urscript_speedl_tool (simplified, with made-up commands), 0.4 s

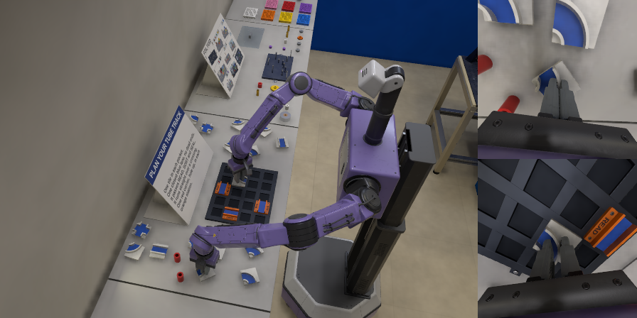R 44 1391 1196, 0 100 0, -84 0 -55, 16. L -80 1397 758, 0 100 0, 95 0 -32, 6. Base. Camera 1425, 2 73 69, 100 -3 0

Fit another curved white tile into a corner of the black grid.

right: speedl(in_tool([-0.004, -0.001, -0.074, 0.00, 0.01, -0.04]), a=5)
right: rq_move(213)
left: speedl(in_tool([0.006, 0.002, -0.075, 0.00, 0.00, 0.02]), a=5)
left: rq_move(255)
set_base([0.000, 0.000, 0.000])
